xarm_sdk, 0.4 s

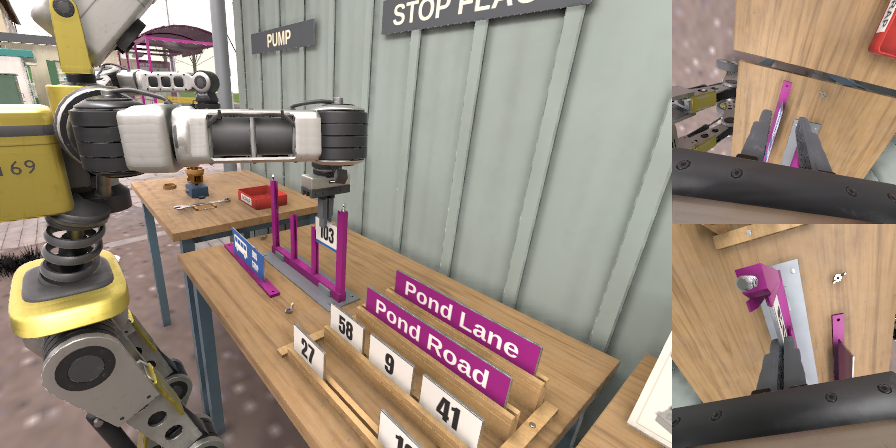R 470 -124 193, 0 0 -100, -100 2 0, 3. L 357 307 302, 0 0 -100, 100 -2 0, 30. Base. Camera -18 -779 493, 58 73 -35, 79 -61 3
right.set_servo_cartesian([470.5, -123.5, 193.3, 179.7, 0.0, -91.3])
right.set_gripper_position(22)
left.set_servo_cartesian([357.3, 306.9, 302.2, 179.9, 0.0, 88.9])
left.set_gripper_position(228)
base.move(0.0, 0.0, 0.0)

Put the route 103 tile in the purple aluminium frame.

right.set_servo_cartesian([470.2, -123.4, 125.1, 179.8, 0.0, -91.3])
right.set_gripper_position(0)
left.set_servo_cartesian([357.2, 307.0, 302.2, 179.9, 0.0, 88.9])
